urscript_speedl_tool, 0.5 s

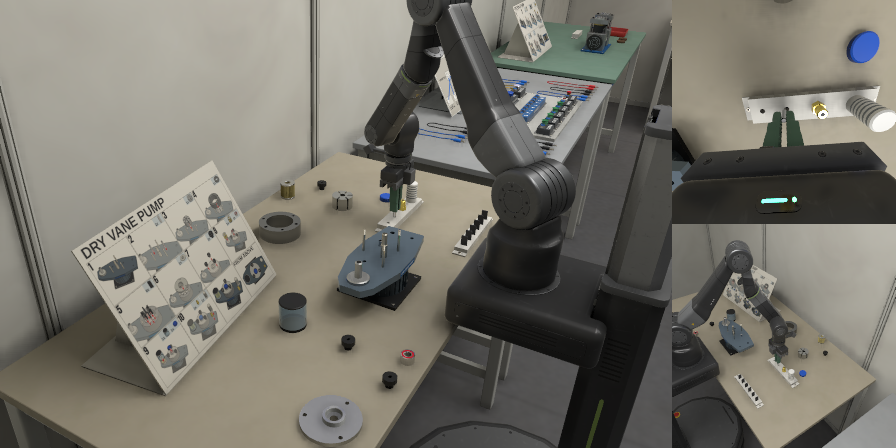R 169 747 1462, 1 100 0, 50 -1 87, 7. Base. Camera 799, 1 48 88, 100 -1 0

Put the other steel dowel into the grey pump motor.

speedl(in_tool([-0.052, -0.225, -0.137, 0.00, 0.00, 0.00]), a=5)
rq_move(254)
set_base([0.000, 0.000, 0.000])
